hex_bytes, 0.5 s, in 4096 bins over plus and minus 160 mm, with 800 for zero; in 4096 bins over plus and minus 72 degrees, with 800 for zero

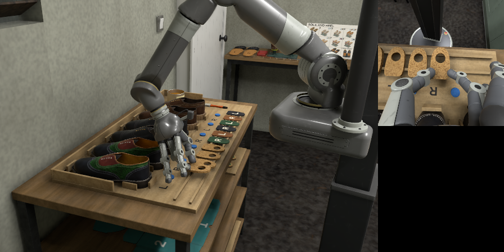R 8 575 1072, 51 85 -17, -32 0 -95, 28, tips 0 -26 176, 30 115 165, 0 25 178, -30 113 166. Base. Camera 641, 1 39 92, 100 -2 0

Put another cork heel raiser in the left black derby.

75357940A7FC6197FDEA88008008008007F280A8008008008007FD80C800800800
